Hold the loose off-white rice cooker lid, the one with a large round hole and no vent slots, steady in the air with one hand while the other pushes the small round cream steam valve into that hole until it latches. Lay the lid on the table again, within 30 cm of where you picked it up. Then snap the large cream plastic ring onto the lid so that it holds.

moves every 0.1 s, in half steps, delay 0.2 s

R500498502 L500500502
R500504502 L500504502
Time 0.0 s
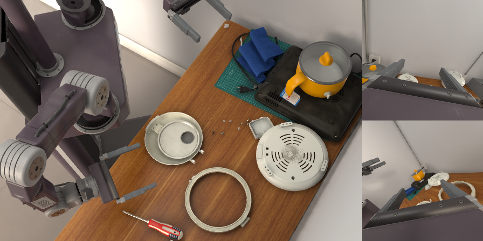C563 R454795361590513542537530412110e394723337 L505748441566514426427488433110e425686491

R500514502e500516500 L500516502e500516500
R502530502e500530502 L502530504e498532500
R502542504e500544500 L502544504e500544500
R500552504e498554496 L502552502e510548500
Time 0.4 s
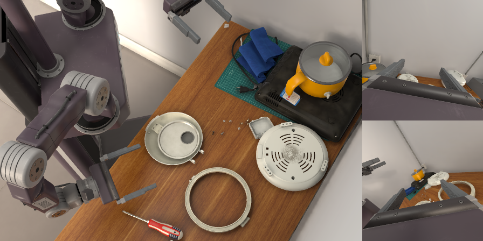C563 R454796361590513542537530412110e394724337 L505749441566514426427488433110e425687491

R500552502e498552496 L500552502e510546500
R500544500e500544498 L500546502e504544500
R502538502e502538502 L500540504e498542500
R500540504e500540502 L500540504e498542500
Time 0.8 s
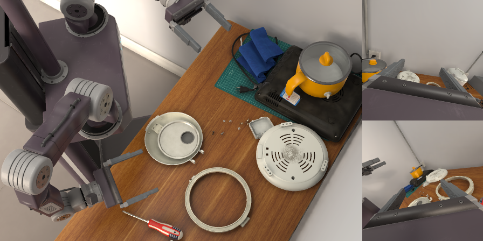C563 R454808361590512542537531412110e394735336 L505761441566514426427488433110e426697491

R500540504e500542500 L500540504e498542500
R500540502e500542500 L502542502e500542500
R502540500e502540500 L502540502e498542500
R502532502e502532504 L502534502e492540500
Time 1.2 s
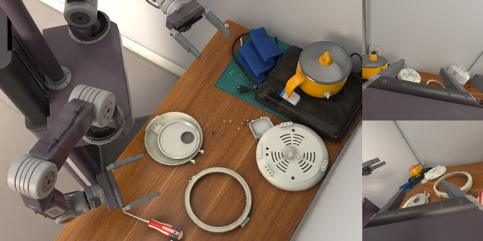C563 R454816361590512542537531412110e394743336 L505770442566514426427488433110e426706491

R500518502e502520506 L500520502e488528500
hold
hold
hold
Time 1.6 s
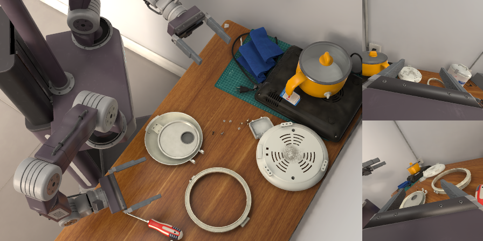C563 R454822361590513542537531412110e394750337 L505776442566514426427488433110e425714491

hold
hold
R514502503496500504470 L508508494494498508500
R528504505492498508500 L517518485489494518500
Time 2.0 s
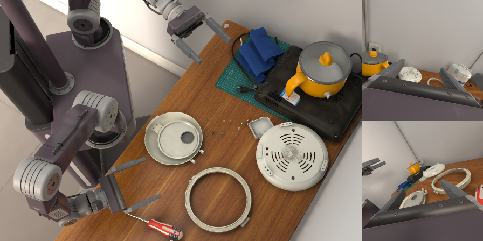C563 R454822361590512542537531412110e394750337 L505776441566514426427488433110e425714491

R540506505488498512500 L525528477485492523500
R546508504485498513500 L527534473483490527500
R550508502483496515500 L527536471481490531500
R552506502481496517500 L527536471481490531500
